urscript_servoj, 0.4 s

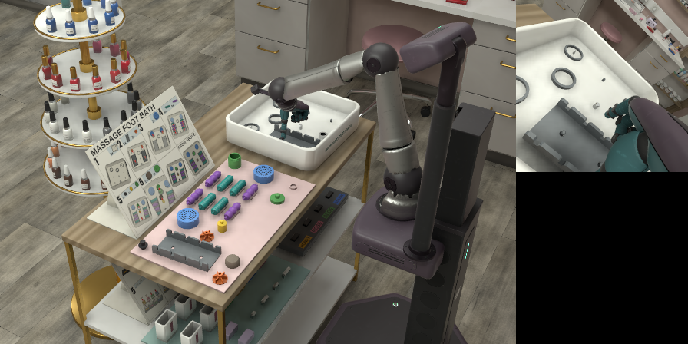R joints 23 24 23 98 -52 66 109, 515 -153 100, -1 -1 -100, 7 -100 1, 68, tips 15 -9 124, 15 104 124, 6 44 74, -10 40 66, -21 39 59. Torso joints 549. Base. Camera -449 1700 1474, 41 -69 -60, -86 -51 0
servoj([0.4057, 0.4165, 0.3972, 1.7184, -0.9060, 1.1560, 1.8943])
rq_move(74)
set_thumb([0.015, -0.009, 0.124])
set_index([0.015, 0.104, 0.124])
set_middle([0.006, 0.044, 0.074])
set_ring([-0.010, 0.040, 0.066])
set_little([-0.021, 0.039, 0.059])
set_torso([0.549])
set_base([0.000, 0.000, 0.0000])

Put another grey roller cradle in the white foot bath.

servoj([0.3960, 0.2828, 0.4784, 1.8366, -0.9087, 0.9980, 1.6789])
rq_move(69)
set_thumb([0.015, -0.012, 0.123])
set_index([0.015, 0.105, 0.124])
set_ring([-0.010, 0.040, 0.065])
set_little([-0.021, 0.040, 0.060])
set_base([0.000, 0.000, 0.0001])
